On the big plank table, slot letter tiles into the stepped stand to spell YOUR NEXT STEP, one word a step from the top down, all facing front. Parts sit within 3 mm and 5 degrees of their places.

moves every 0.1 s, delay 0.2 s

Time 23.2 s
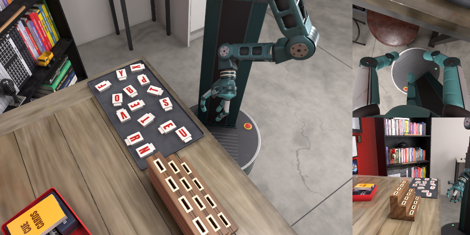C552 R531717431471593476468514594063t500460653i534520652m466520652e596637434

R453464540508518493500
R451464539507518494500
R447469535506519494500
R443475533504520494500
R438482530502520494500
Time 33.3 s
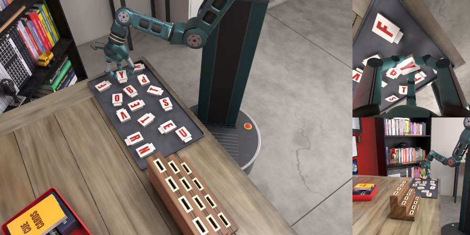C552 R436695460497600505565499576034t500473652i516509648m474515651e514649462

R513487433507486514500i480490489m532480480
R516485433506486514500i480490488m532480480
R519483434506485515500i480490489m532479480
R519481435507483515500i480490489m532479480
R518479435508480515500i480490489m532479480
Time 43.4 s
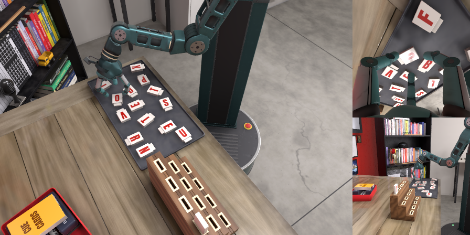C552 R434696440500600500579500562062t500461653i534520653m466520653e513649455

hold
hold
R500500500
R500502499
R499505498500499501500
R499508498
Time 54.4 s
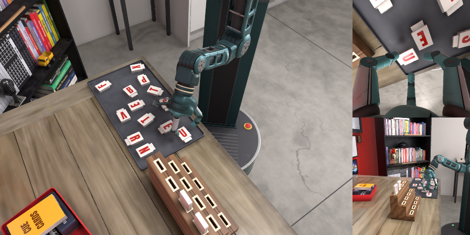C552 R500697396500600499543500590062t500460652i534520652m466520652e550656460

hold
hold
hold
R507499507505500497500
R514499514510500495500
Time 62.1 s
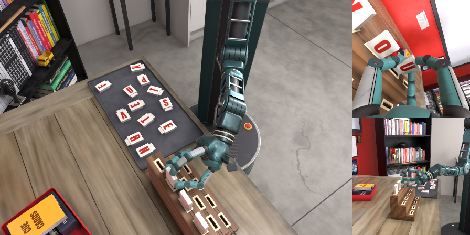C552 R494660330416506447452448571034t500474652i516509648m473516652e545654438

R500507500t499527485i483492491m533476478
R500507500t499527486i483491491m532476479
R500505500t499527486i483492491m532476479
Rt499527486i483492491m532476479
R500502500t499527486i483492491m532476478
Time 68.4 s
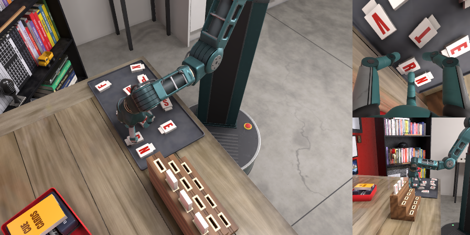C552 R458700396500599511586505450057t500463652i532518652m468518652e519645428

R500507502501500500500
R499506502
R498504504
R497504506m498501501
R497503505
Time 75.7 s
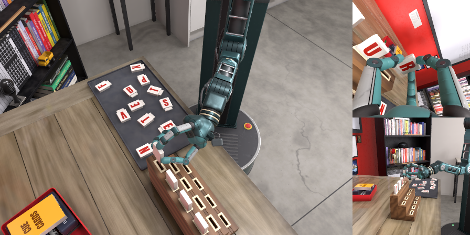C552 R485654344415500447454448572035t500472652i517510649m474515652e546656450

Rm532477478
Rm532477478
Rt500528485i483489491m532477478
R500500500501500499500i483489491m532477478
R499502500503500496500i483489491m532477478
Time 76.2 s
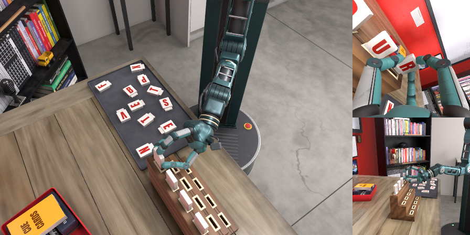C552 R485659344415501447454450573035t500472652i517510649m474515652e546656450

R499503499503499496500t500528486i483489491m532477478
R499503499502499497500m532477478
R500504500501500498500m532477478
R500506500i483489490m532476478
R500508500i483489490m532476478
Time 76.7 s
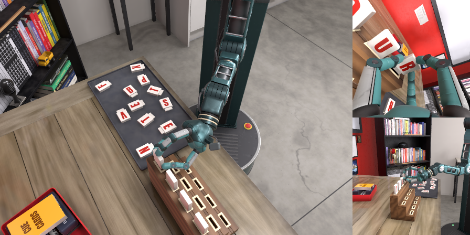C552 R485660344416507446450450571035t500472651i517510650m474515652e545656450

R500508500i483490491m532476478
R501507500m532476478
R501506499m532476478
Rm532476478
Rm532476478
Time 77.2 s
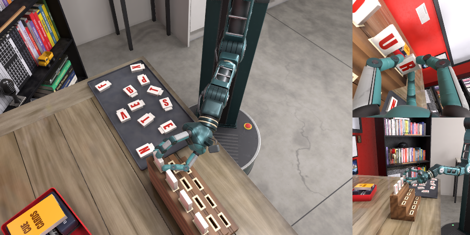C552 R485664344416507447451450571035t500472651i517510650m474515652e545656450

Ri484490491m532476478
Ri484490491m532476478
Ri484490491m532476478
Rt500515494i491495496m517487491
Rt500499500i499500500m501500500
Ri501500500m499500500
Rt500499500i501501500m499500500
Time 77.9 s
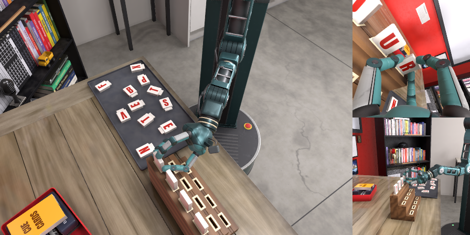C552 R485664344416507447451450571037t500471652i518510650m473515652e545656450

Rt500499500i502501500m499500500
Rt500498500i502501500m499501500
Rt500497500i503502500m498501500
hold
Rt500500499
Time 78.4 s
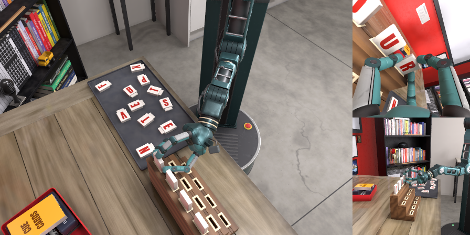C552 R485664344416507446450450571042t500469652i520512650m471517652e545656450

Rt500501500i502501501
Rt500497500i508505501m498501500
R499498501t500496501i509505502
R502497503t500496501
R507496506i504503501
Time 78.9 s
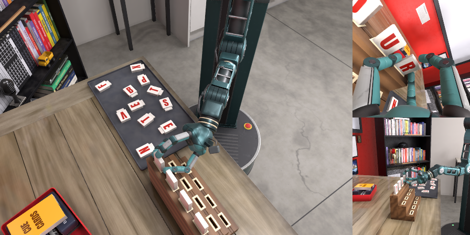C552 R485664344416507446450450571049t500466652i526515651m469518652e545656450

R514494509
R518492512t500499500
R515492520501502498500
R503493530503505494500
R486495540506508488500t500497500i503502500m498501500
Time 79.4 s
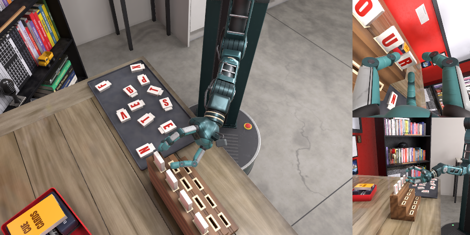C552 R491661348416508447450450571057t500463652i531518652m468518652e547656454

R469497546508512482500
R456502543510513478500t500498500m498501500
R446508533512513475500
R443519519515509471500
R444530506518504467500
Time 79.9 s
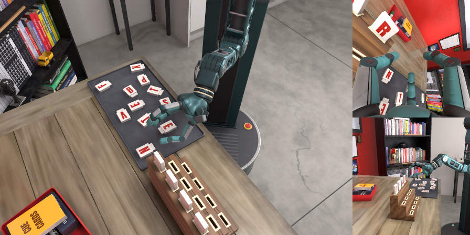C552 R479661369415537464449455573062t500460652i534520652m466519652e548656459

R455537498519498465500
R472539495519494466500
R488538496518492466500
R501534499515491467500
R509530502513492468500
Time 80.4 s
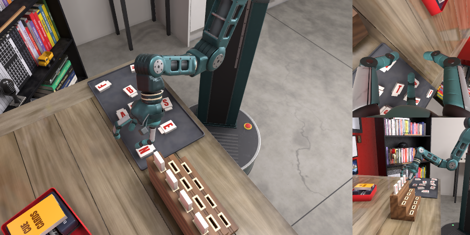C552 R458679372451585484427469561063t500460652i534520652m466520652e523649435

R512528505511493472500
R510525506509495478500
R508524506506497486500
R505523504
R502519502
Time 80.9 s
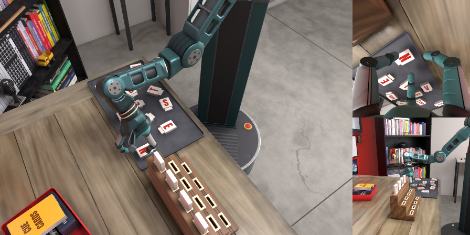C552 R463695374499600500412499547063t500460652i534520652m466520652e501633422

hold
R500503500
hold
hold
hold
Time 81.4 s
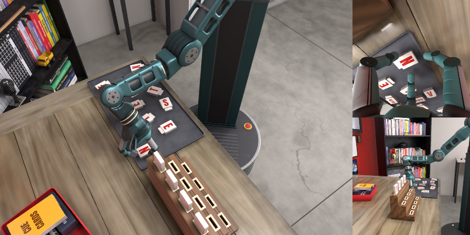C552 R464700374500600500412500547063t500460652i534520652m466520652e500632422

hold
R501499499
R501500499500500499500
hold
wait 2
R498497502505511500500
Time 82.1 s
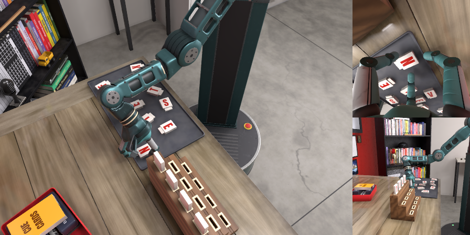C552 R464700374501600500412500547063t500460652i534520652m466520652e500632422

R497495504510523499500
R498494505514535497500
R500493504515542495500
R502490501514546494500
R504489498513545493500
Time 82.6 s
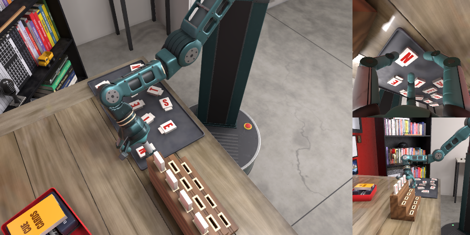C552 R464698376509598516440492580063t500460652i534520652m466520652e500631421

R504490496510539493500
R503494495506530494500
R502505497503518497500
R501515500
R501514501
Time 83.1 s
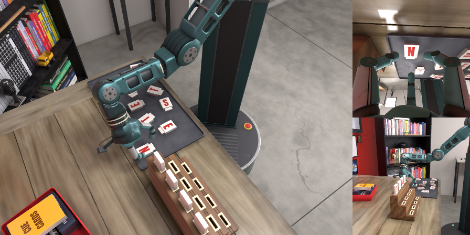C552 R466694375529594519492483598063t500460652i534520652m466520652e499630421

R500506500
hold
hold
R500504500
R499508500
R499511500
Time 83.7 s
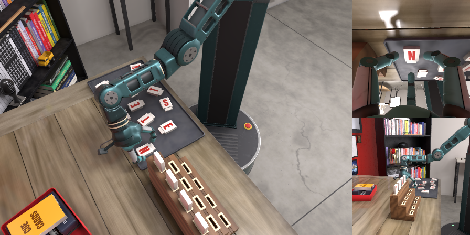C552 R466698375530593519494482598063t500460652i534520652m466520652e499630421

R499512500
R500511500
R500508500
R500504500500499500500
R500504501
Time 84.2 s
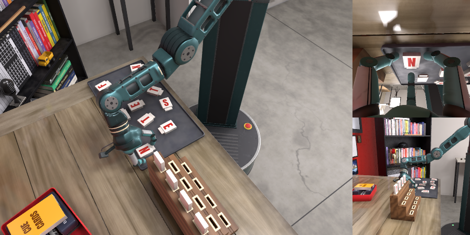C552 R465703375530593519494482598062t500461652i534520652m466520652e498628420

Rt500505500i496498500m505497500
Rt500510500i491495500m510494500
Rt500511500i490494500m510494500
Rt500509501i491495501m505497500
Rt500508497i489494496m512493495
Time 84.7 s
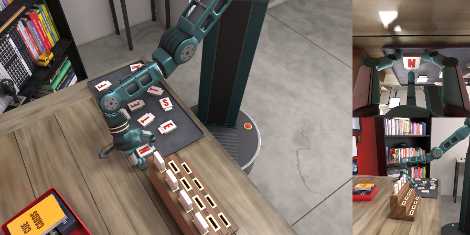C552 R465704375530594519494482598046t500469652i528516652m473515653e497627419

Rt500518492i477487488m522487488
R502503501t500526486i467481479m530483480
Rt500525488i469482481m522488486
R501498501t500527487i467481480m512493493
R501492501t500527488m502499502
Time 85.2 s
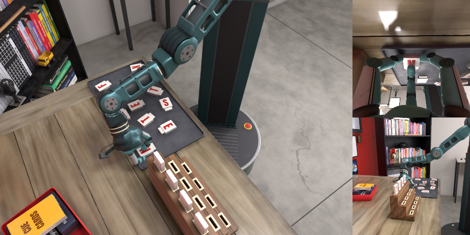C552 R465704375530594519494482598023t500472651i525515651m502499636e497628419

R500480500m498501504
R501466500t500524490i469482483m496502505
R501467501t500518493i477486489m491505506
R501481501t500515495i480489492m489506507
Rt500516494i479488490m493504504
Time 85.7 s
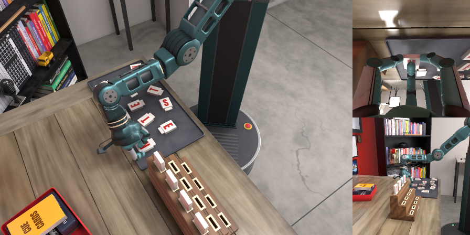C552 R465693375530594519494482598023t500472651i526515652m501499641e500631421

Rt500518493i476486489m499500500
Rt500521491i474485486m505497496
Rt500522490i472484485m507496495
R500497499499500500500m504497497
R499484496497501503500m501499499
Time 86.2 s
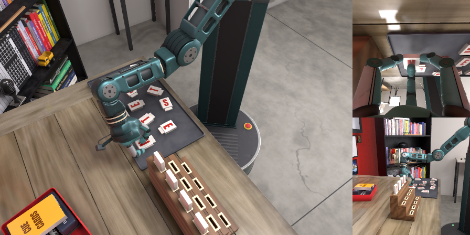C552 R466692375530593519494482598023t500472652i526515652m498501641e500631421

R500469493494501506500t500521491i473484486m499501501
R504455488491501510500
R510446486489502512500
R518442483487503514500
R526442482486503516500
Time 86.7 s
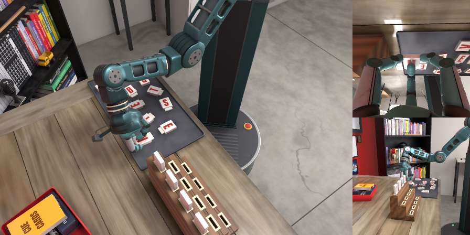C552 R466676370518598507497493600023t500472652i526515652m499501641e505636423

R533445480486501517500
R538448477486500517500
R541451475486500518500
R543454475485499518500
R543456473484499519500
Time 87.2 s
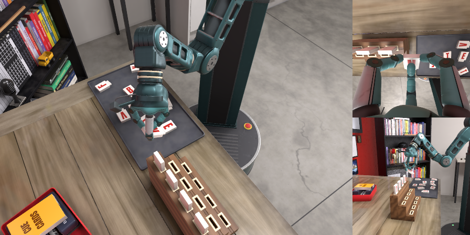C552 R480650360491598485498515599023t500472652i526515652m499501641e515641423

R543458472483499518500
R541457470481500518500
R540456470480500517500t500519493i476486488m498501502
R539456470479500517500t500515495i480488491m494503504
R539456471480500516500t500517493i477487489m497502502
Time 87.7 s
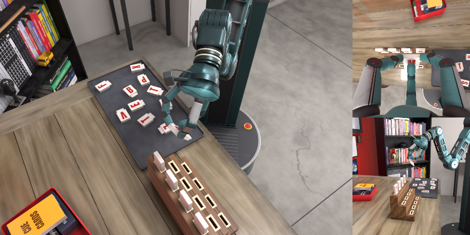C552 R502625343458579455487544589023t500472652i526515652m499501642e534644417

R540457473481500516500t500519492i475486488m500500499
R539458475482500515500i477487489m501499499
R533465480485500513500t500515495i481489492m497502502
R525473485489500511500t500514495i482490492m495503503
R514484492493499507500t500509497i488493496m490506505
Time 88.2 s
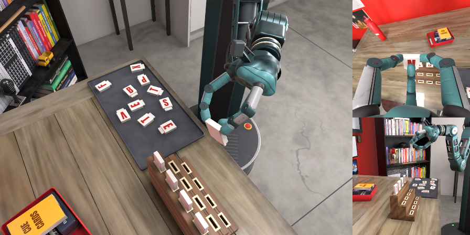C552 R520604330442550436474563573025t500472652i526515652m496502643e547644414

hold
R500499500m496503502
Rt500511496i486492494m501500500
Rt500515494i481489491m506496497
R500503500t500519492i476486488m510494494
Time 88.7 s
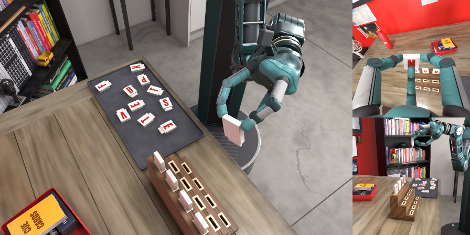C552 R525598327439540432468567567033t500471652i526515652m487507648e552643413

R500507500i477487489m508495495e500507500
R499513500t500511496i485491494m497502502e500513499
R500517500m493504504e500518498
R500521500i486492494e500521500
R500526500e500524503
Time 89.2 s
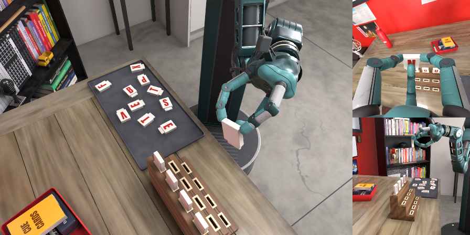C552 R525602327439540432468567567027t500471652i526515652m494504645e552646413

R500528500e500525504
R500526500t500513495i483490493m502499499e500524503
R500523500t500515494i481489491m505497497e500522501
R500521500t500517493i479488490m506496496e500521499
R500521500t500519492i476486488m508496495e500521499
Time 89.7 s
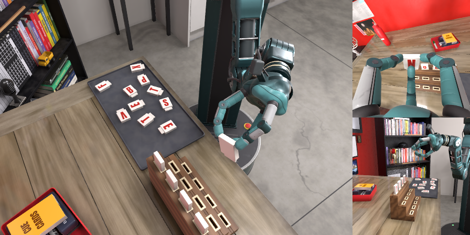C552 R525615327439540432468567567031t500471652i526515652m489506647e551658415

R500522500t500520491i474485487m506496496e500522500
R500521500t500516494i479488490m500500501e500521499
R500522500t500512496i484491494m493504505e500522500
R500521500t500511496i485491494m492505505e500521499
R500522500e500522500
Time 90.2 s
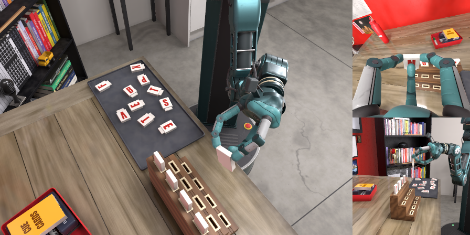C552 R525627327439540432468567567026t500472652i526515652m495503644e551671415

R500522500e500522500
R500521500e500521499
R500521500t500515495i481489492m503498499e500521499
R500521500t500516494i479488491m505497497e500522500
R500521501t500518493i477487489m507496496e500522500
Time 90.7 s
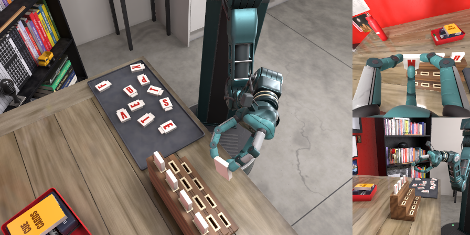C552 R525638327439540432468567567031t500471652i526515652m489506647e551680415

R500521501t500512495i484491493m499501500e500522499
R500522500t500511496i485491494m496503503e500522499
R500522500i486492494e500522499
R500521500m496502502e501521498
R500517500e501520495
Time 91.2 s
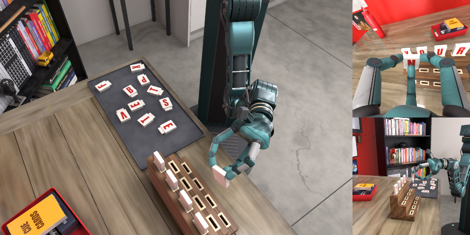C552 R525650327439540432468567567030t500471652i526515652m490506647e551694414

R500512500e501514495
R500506500i485491494m501500500
Rt500515495i481489492m505497498
Rt500518493i477487489m508495495
Rt500516494i480488491m505497497
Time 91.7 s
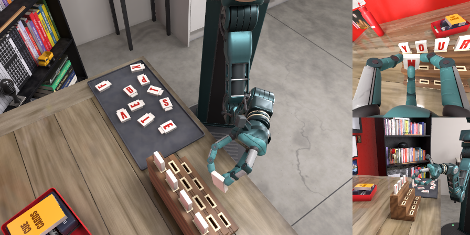C552 R525655327439540432468567567031t500471652i526515652m489506647e552700413

Rt500511496i485491494m497502501
Ri486492494m494504504
R500505494502502502500i486492495m494504504
R499512483505505505500t500510496
R499520472508508508500m499501500
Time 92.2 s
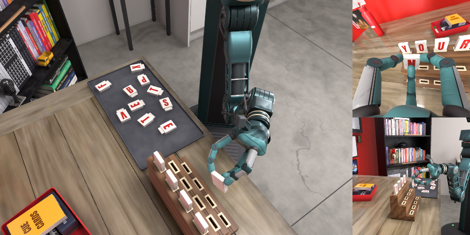C552 R524656326438540433468566568031t500471652i526515652m489506647e552700413

R499526464510509511500
R499527465509508511500t500512496i484491494m502499499
R499523472508507510500t500516494i480488491m506497497
R499521482505504506500t500519492i476486488m509495494
R499522492t500521491i473484486m510494493
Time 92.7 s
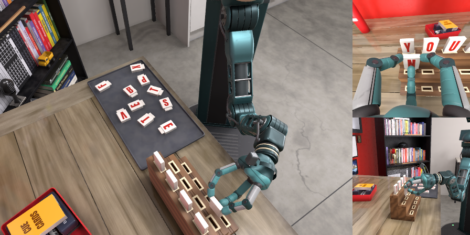C552 R523666313424538447469551580031t500471652i526515652m489506647e555696408

R499518499500500500500t500515494i481489491m500500501
R499509501t500511496i485492494m492505505
Rt500510496i486492494m490506506
Rt500510497i487492495
Rt500511496i486492494m498501501
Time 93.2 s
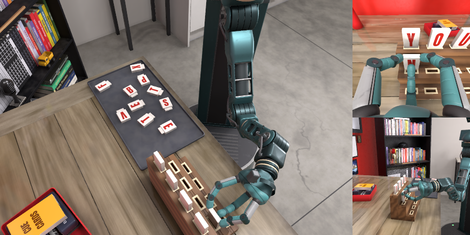C552 R523674310421536450469547583028t500471652i526515652m492504646e555696408

R500502500t500513496i483490493m503498499
R501505501t500517493i479488490m507496496
R501507501t500520492i476486488m509495494
R500508500t500513495i484491493m499500500
R500507500t500511496i485491494m495503503
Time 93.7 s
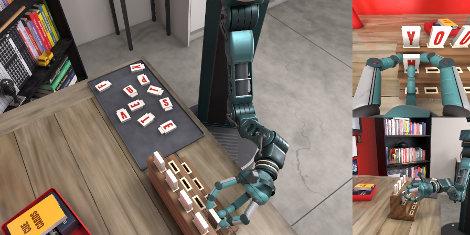C552 R523676310421537450469547583027t500472652i526515652m494504644e555697409

R500507500i486492494
R500506500
R500505500
R500503500
Rt500515495i481489492m504498498
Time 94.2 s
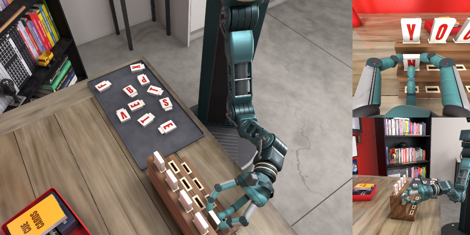C552 R523679310421537450469547583031t500471652i526515652m489506647e555698410

Rt500517493i478487490m507496496
Rt500520492i475485487m510494494
R499501500t500513495i482490493m501500500
Rt500506498i491495497m497502502
Rt500501500i499500500
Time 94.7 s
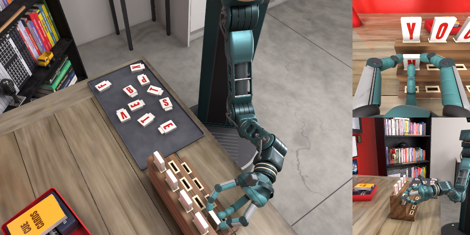C552 R523679310421536450469547583025t500472652i526515652m496502643e555698410

R500500500502500498500t500499500i501500500m497502501
R501498500504500494500t500499500i501501500m497502501
R501497500506500490500t500499500i501501500
R500496500508500487500t500501499i499500499m499501500
R500495500508499487500t500495499i504502499m493504501
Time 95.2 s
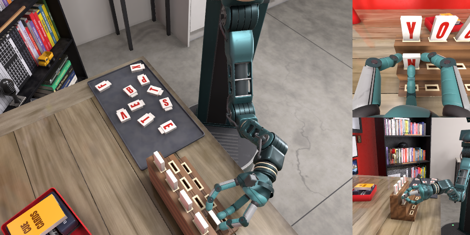C552 R523679310424545452473545585033t500469653i528516653m491505646e555696408

R501495500508499488500t500491500i507504500m483510505
R504494502506500491500t500491500i507504500m481511505
R506492504t500497501i503502501m485509505
R511490507t500501500i499499500m491505502
R515487510
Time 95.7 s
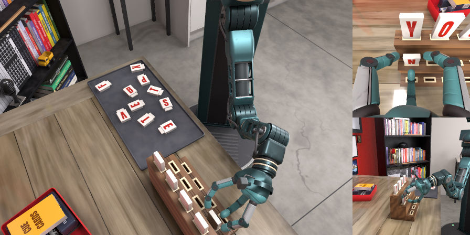C552 R524677310434562458480540590055t500461652i534520652m475514650e554691401

R513487509m497502501
hold
hold
hold
hold
